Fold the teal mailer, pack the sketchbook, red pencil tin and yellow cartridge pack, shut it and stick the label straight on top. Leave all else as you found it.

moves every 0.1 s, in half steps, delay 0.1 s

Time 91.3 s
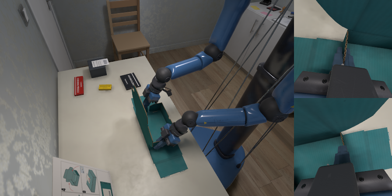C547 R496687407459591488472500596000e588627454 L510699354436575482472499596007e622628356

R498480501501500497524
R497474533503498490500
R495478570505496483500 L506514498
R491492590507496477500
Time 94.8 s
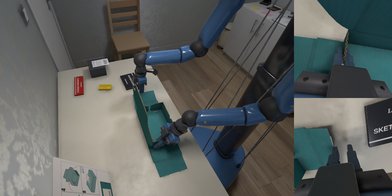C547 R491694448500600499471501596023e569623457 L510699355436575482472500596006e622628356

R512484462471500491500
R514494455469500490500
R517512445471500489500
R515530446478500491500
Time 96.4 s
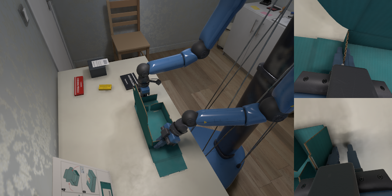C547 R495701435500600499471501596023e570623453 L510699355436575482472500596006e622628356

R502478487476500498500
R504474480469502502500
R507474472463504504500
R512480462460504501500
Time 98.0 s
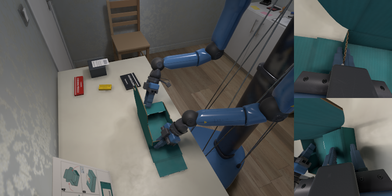C547 R501686408474580446475549584036e592628459 L510699355436575482472500596006e622628356

R497506499
hold
hold
R497520499513506514485
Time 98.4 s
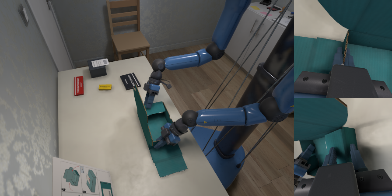C547 R501686408474580446475549584036e593628459 L510699355436575482472500596006e622628356

R495534498529510530484
R498536501535510534500
R499534504537506534500
R499538503535502528500
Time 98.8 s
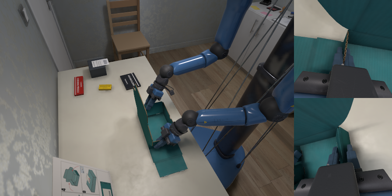C547 R500691409453581465473524593021e598628460 L510699355436575482472500596006e622628356

R498534507531502523500
R496530512531500517500
R491520516531500510500
R491512516527502505500
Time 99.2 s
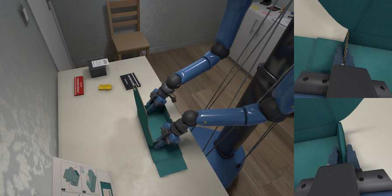C547 R500696409440578484471498596021e600628460 L510699354436575482472500596006e622628356

R493510515520502504500
R494514513511500502500
R495520510
R495526510
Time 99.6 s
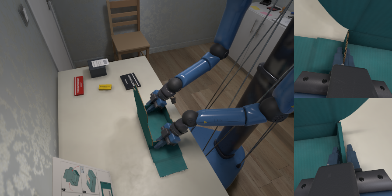C547 R499698410437578492471487595021e598628459 L510699354436575482472500596006e622628356

R497528510504502499500
R496530508
R496532508 L503514497498500505518
R496532506500500500500
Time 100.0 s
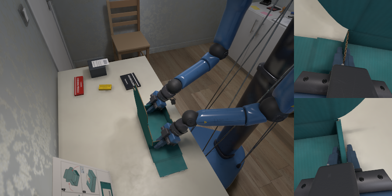C547 R499699411438578493472486595021e597628458 L510699354436575482472500596006e622628356

R497530503497500499500
hold
R494528506499500504500
hold
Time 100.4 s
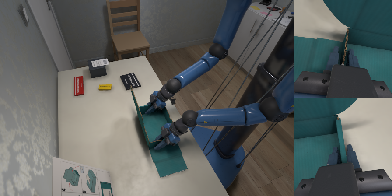C547 R499700410440580492471488595021e596628458 L510699355436574482473500596024e622628356

hold
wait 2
R494518500492500503479 L505510496
R493512498485498501500 L507498495
R491510499 L508462497
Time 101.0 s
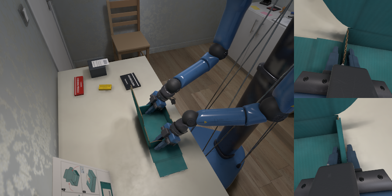C547 R500700410441580490471491595021e597628458 L510699355436574482472500596024e622628356

L507426495498500501500
L514422485501500491500
L523442469506498481500
L531470455510498467500
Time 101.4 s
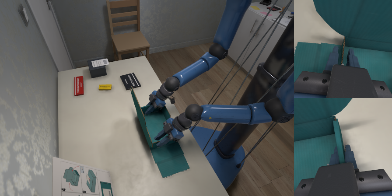C547 R499699409442580485470496595014e597628459 L513686353438576481472501596024e628628356

R496512506503502508500 L536496445512500456500
L538506440515500452500
L540510438515498452500
L540516433514498455500
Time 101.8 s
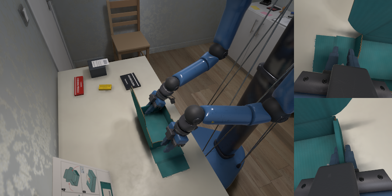C547 R499699409443580484469497595013e597628459 L521683342462592489472500596024e622628356

L536524426512498460500
L532536421508500468500
L527546421506500475500
L519562438504500482500
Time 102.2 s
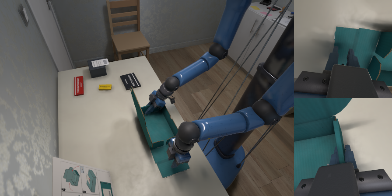C547 R499699409443580483469498595013e597628459 L529688326490599497471500596024e611627351

L512570460504500488500
R494512508 L506548481
L500516494
hold
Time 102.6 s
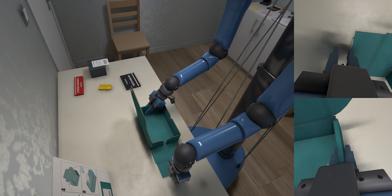C547 R499699409443580483469498595013e597628459 L532701316500600501471499596024e604625346

hold
hold
hold
L497502499
hold
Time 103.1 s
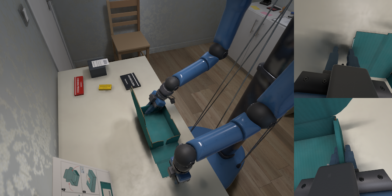C547 R499699409443580483469498595013e597628459 L532701316500600500471500596024e604625347

hold
L506512500499496498500
L513522502499492498500
L509516507500494500500
L500504511
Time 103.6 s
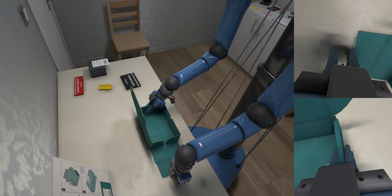C547 R499699409443580483469498595013e597628459 L533703316500600500468500595024e604625347

L496494508
L496486506
L496478508
L495474510
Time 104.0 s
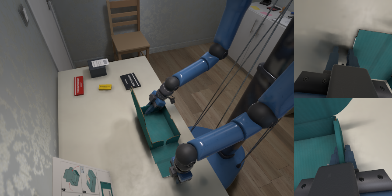C547 R499699409443580483469498595013e597628459 L534702317500600499467501594023e606626347

L494470515
L493468522504500501500
L489470529512500504500
L487476534522500507500
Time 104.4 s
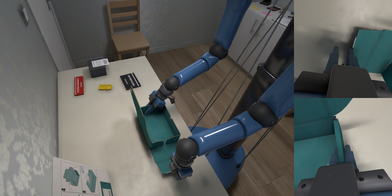C547 R499699409443580483469498595013e597628459 L533695319500600500467500595023e607626348

L486486539529500509500
L483496544533500510500
L480514553530500508500
L480526551522500507500
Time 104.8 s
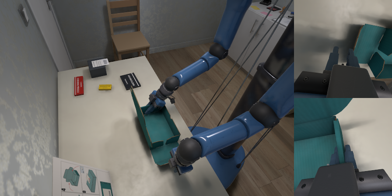C547 R499699409443580483469498595013e597628459 L531690326493598519468480593024e607626347

L487538530
L496546508496500499500
L501540496478500493500
L501530491466500487500
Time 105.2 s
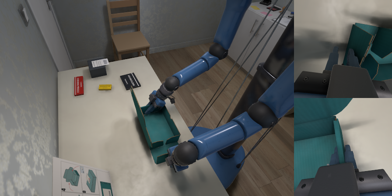C547 R499699409443580483469498595013e597628459 L528699333492597524469475592024e605626348

L500522494464500487500
L497518497471500491500
L496510501483500495500
L496502506
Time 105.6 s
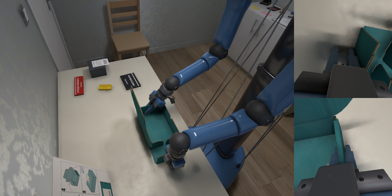C547 R499699409443580483469498595013e597628459 L529703332500600502468498595024e604625350

L498494505
L497488503
L498484505507498502500
L496480508515498506512
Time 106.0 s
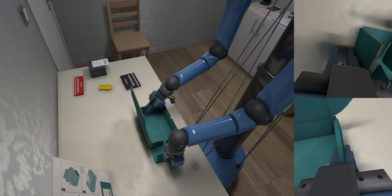C547 R499699409443580483469498595013e597628459 L528702333500600501468499595023e604626350

L494478513521500512500
L492476520524500519500
L490474527527498524500
L487478534530496526500
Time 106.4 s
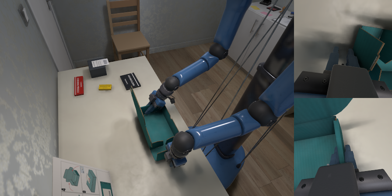C547 R499699409443580483469498595013e597628459 L528696335489598516468481593027e610627350

L484486546533494527500
L482488546531492527500
L484482539526492527500
L487474534521492524500
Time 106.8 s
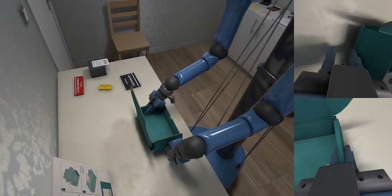C547 R499699409443580483469498595013e597628459 L525692343471589535470457585035e615628352

L485466529515492520500
L481462524512492517500
L479474524505492513500
L478492529495492510500
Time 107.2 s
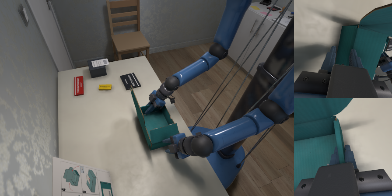C547 R499699409443580483469498595013e597628459 L522685349455578543473442577036e621628354

L476510534483492506500
L478520533474492505500
L484516522482494504500
L494512508
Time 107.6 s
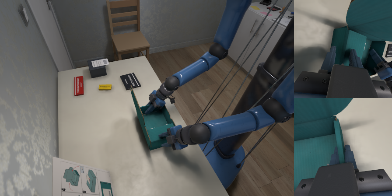C547 R499699409443580483469498595013e597628459 L518686356448580531472450582036e625628356

hold
L499506498
hold
hold
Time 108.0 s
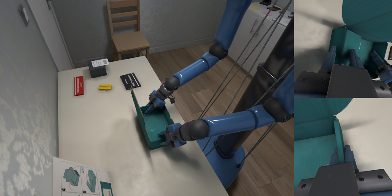C547 R499699409443580483469498595013e597628459 L517686358447580529471451582036e626628356

L485520499480498503486
L474536498460496506485
L482538496451496506500
L499544490449496505500
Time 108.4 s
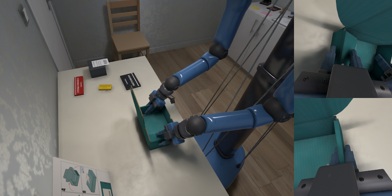C547 R499699409442580484470498595013e597628459 L514688358444581516471462588038e625628356

L504556486450496503500
L499546492458498500500
L498534488464498493500
L499520484468500488497
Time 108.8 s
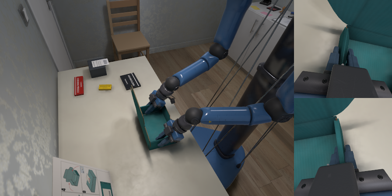C547 R499699409442580484470498595013e597628459 L514695356440579487470493595022e626628356

L499514484475500488500
L499514485480498492500
L498516488488498496500
L499522490
